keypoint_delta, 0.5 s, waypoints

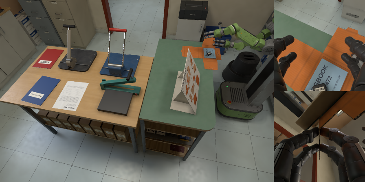R 739 1050 1396, -97 -6 25, -15 -68 -72, 0, tips 18 -5 145, 18 6 146, -18 5 146, -18 -6 146. L 637 916 1329, -36 64 68, 93 19 31, 92, tips 18 54 147, 18 -54 147, -18 -54 147, -18 54 147. Base. Camera 1075, -5 79 61, 100 6 0

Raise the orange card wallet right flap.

R498496493501490500499503492t500527482i500461470m500459468r500541468 L507503536503500502495497497t500500500i500500500m500500500r500500500 B500500500
